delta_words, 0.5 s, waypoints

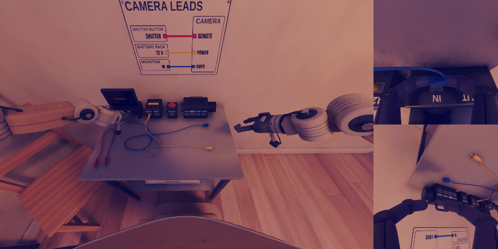R 232 410 346, -36 71 61, -86 0 -51, 24, tips 0 -21 130, 0 20 130. L -331 533 493, -1 76 65, -100 0 -2, 15, tips 0 17 130, 0 -15 131. Base. Head 0 50. Camera 564, 0 77 64, 100 0 0

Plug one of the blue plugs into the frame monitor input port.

R right 0 close 1i500500500 L away 9 tipaway 0 close 14t500481488i500528479 B500500500
